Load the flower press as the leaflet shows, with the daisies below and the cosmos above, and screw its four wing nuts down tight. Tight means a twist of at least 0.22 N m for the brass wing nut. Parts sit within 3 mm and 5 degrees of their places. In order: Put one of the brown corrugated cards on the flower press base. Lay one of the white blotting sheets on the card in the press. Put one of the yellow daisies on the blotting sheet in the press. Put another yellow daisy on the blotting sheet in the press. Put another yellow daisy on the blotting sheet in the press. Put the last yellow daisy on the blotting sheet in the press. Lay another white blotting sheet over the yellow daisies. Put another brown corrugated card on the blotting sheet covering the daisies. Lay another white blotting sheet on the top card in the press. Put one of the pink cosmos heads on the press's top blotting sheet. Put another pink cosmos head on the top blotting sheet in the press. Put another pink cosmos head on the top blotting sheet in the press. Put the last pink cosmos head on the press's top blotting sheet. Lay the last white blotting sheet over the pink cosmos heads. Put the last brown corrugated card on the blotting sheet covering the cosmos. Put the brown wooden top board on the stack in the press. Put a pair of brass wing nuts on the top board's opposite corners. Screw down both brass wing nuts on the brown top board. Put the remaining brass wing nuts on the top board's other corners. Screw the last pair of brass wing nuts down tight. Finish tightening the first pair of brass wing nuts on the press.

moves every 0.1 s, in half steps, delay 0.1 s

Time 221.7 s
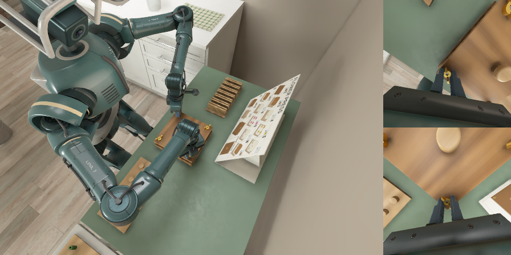C558 R493700334500600499591500542016e451634273 L479699391500600501492501400016e487622461

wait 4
R500496500
hold
hold
R502496500500544500500
R502496500500578500500
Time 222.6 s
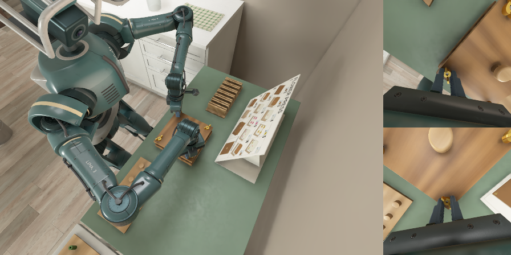C558 R493700334500600499594500535016e450634273 L479699391500600501492501400016e487622461

R500496500500558500500e500496498
R500496500502522500500
hold
R500496500500502500500
